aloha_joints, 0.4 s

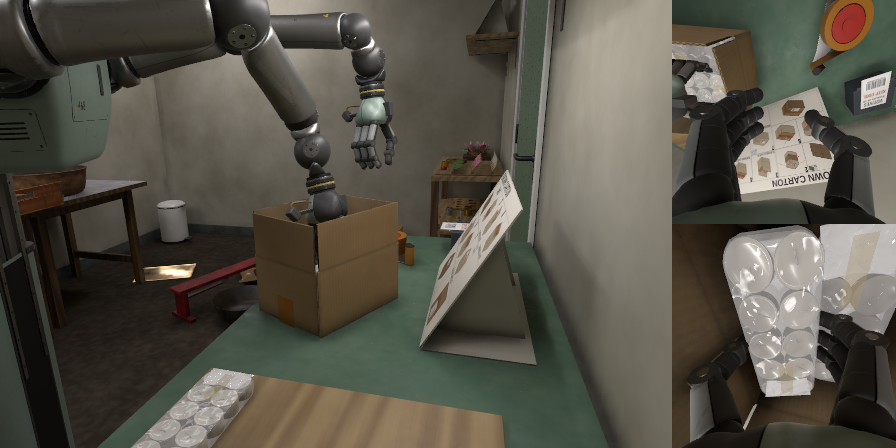R joints 101 0 -129 80 -65 5 45, 590 -77 113, 17 -24 -96, -53 79 -29, 73, tips 0 -48 145, 23 43 147, 0 43 147, -23 43 146. L joints 107 -1 -130 36 -70 44 -14, 732 102 294, 8 -10 -99, 83 56 1, 48, tips 0 34 145, 23 -32 147, 0 -32 147, -23 -32 146. Torso joints 782. Base. Camera 429 -936 427, 17 95 -26, 98 -19 -3
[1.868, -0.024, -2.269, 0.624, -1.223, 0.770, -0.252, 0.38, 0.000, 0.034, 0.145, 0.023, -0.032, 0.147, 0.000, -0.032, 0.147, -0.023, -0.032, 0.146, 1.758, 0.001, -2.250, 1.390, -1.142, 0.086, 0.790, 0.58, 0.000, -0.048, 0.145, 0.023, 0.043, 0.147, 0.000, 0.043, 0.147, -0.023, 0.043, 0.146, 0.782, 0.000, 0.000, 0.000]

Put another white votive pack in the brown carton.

[1.867, -0.024, -2.270, 0.623, -1.222, 0.770, -0.252, 0.38, 0.000, 0.034, 0.145, 0.023, -0.032, 0.147, 0.000, -0.032, 0.147, -0.023, -0.032, 0.146, 1.759, -0.002, -2.246, 1.394, -1.146, 0.085, 0.796, 0.61, 0.000, -0.051, 0.145, 0.023, 0.044, 0.147, 0.000, 0.044, 0.147, -0.023, 0.044, 0.146, 0.782, 0.000, 0.000, 0.000]
